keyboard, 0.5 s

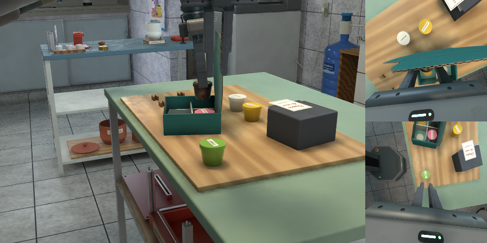R 60 151 761, 0 98 19, 100 0 4, 16. L 48 253 1094, 10 99 0, 1 0 -100, 52. Base. Camera 377, -1 32 95, 100 2 0

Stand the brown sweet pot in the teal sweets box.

L> f42 x2
